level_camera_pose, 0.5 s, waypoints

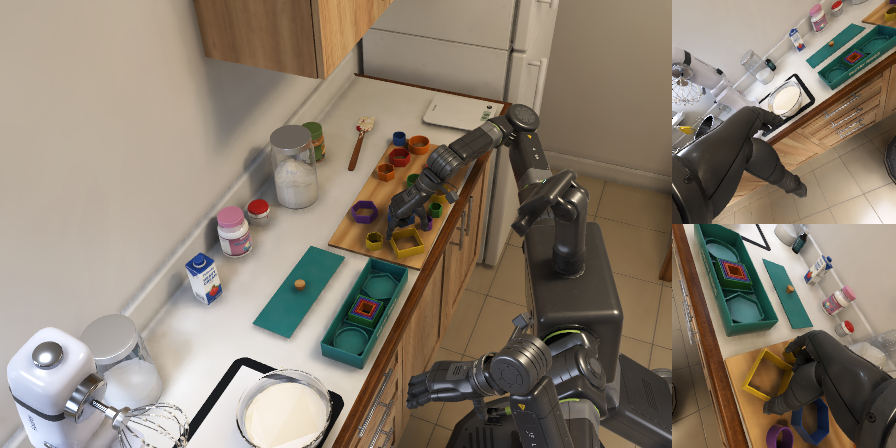R 110 1261 1289, 0 100 0, -97 0 -26, 59, tips 15 -4 125, 15 97 125, 6 43 74, -10 40 66, -22 40 59. L 133 1047 640, 0 100 0, 90 0 -43, 96, tips 15 12 123, 21 -106 124, 4 -106 125, -13 -107 122, -28 -104 102. Base. Camera 1331, -4 69 73, 100 6 0
R528815572500600500403500474059t500500500i500500500m500500500r500500500l500500500 L533762410500600500590500457096t500500500i500500500m500500500r500500500l500500500 B500500500

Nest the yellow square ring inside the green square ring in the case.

R528823572500600500403500474059i500499500
